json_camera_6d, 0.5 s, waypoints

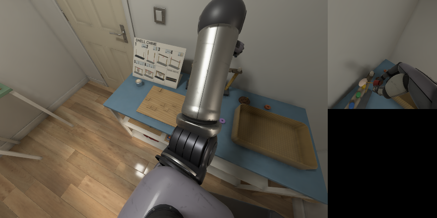R 375 -306 606, 20 10 98, 95 24 -22, 5, tips 12 26 105, 13 50 106, 6 37 58, -9 35 51. Base. Head -55 58. Camera 1490, 0 -53 -85
{"arm": {"position": [0.375, -0.306, 0.606], "rotation": [0.252, -0.967, 0.044, 0.947, 0.237, -0.215], "gripper": 0.005, "thumb": [0.012, 0.026, 0.105], "index": [0.013, 0.050, 0.106], "middle": [0.006, 0.037, 0.058], "ring": [-0.009, 0.035, 0.051]}, "base": [0.000, 0.000, 0.000], "head": [-0.961, 1.011]}

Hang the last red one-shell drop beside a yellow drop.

{"arm": {"position": [0.439, -0.243, 0.613], "rotation": [0.208, -0.959, 0.194, 0.970, 0.176, -0.169], "gripper": 0.000, "thumb": [0.014, 0.033, 0.103], "index": [0.014, 0.043, 0.104], "middle": [0.006, 0.037, 0.058], "ring": [-0.009, 0.034, 0.052]}, "base": [0.000, 0.000, 0.000], "head": [-0.960, 1.011]}
